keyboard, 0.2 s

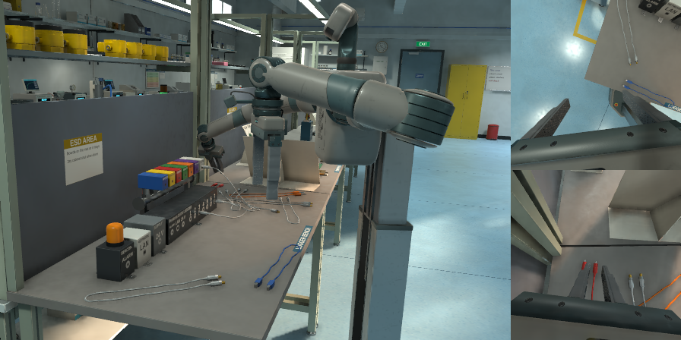R -177 508 2374, 25 82 52, 90 0 -43, 28. L 30 256 1035, 0 100 0, -22 0 97, 128. Base. Camera 1405, 1 21 98, 100 -4 0

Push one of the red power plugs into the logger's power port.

R> d3 f13 w4
